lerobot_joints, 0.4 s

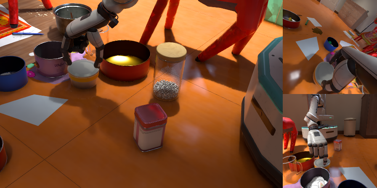R joints 34 89 40 -134 -24 130, 775 -399 89, 0 0 -100, 98 -20 0, 50, tips 22 17 177, 21 116 178, 9 62 106, -14 57 94, -30 55 85. Torso joints 18. Camera 734 583 713, -14 -78 -61, -99 13 7
{"j1.pos": 34.1, "j2.pos": 88.8, "j3.pos": 39.7, "j4.pos": -134.3, "j5.pos": -24.4, "j6.pos": 130.4, "grip.pos": 37, "thumb_x.pos": 21.6, "thumb_y.pos": 17.5, "thumb_z.pos": 176.7, "index_x.pos": 21.4, "index_y.pos": 115.7, "index_z.pos": 178.3, "middle_x.pos": 9.1, "middle_y.pos": 62.1, "middle_z.pos": 105.7, "ring_x.pos": -13.9, "ring_y.pos": 57.0, "ring_z.pos": 93.9, "little_x.pos": -30.4, "little_y.pos": 55.5, "little_z.pos": 84.9, "t1.pos": 17.7}

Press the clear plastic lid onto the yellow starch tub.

{"j1.pos": 34.2, "j2.pos": 91.5, "j3.pos": 37.0, "j4.pos": -134.2, "j5.pos": -24.5, "j6.pos": 130.2, "grip.pos": 37, "thumb_x.pos": 21.6, "thumb_y.pos": 17.1, "thumb_z.pos": 176.7, "index_x.pos": 21.4, "index_y.pos": 115.8, "index_z.pos": 178.5, "middle_x.pos": 9.1, "middle_y.pos": 62.2, "middle_z.pos": 105.7, "ring_x.pos": -13.9, "ring_y.pos": 57.0, "ring_z.pos": 93.9, "little_x.pos": -30.0, "little_y.pos": 56.3, "little_z.pos": 84.6, "t1.pos": 17.6}
